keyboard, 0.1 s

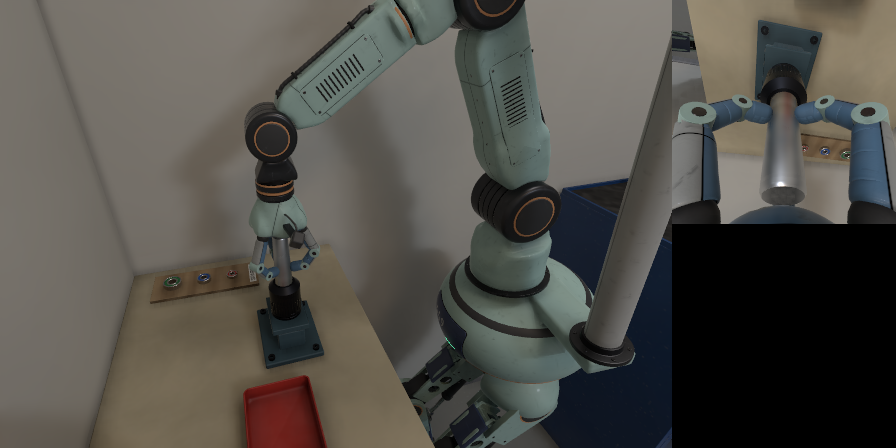R -96 408 531, 0 100 0, -100 0 6, 24, tips 0 -21 132, 17 10 132, -17 10 132. Base. Camera 570, 0 51 86, 100 0 0

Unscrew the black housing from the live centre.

> q13 x15
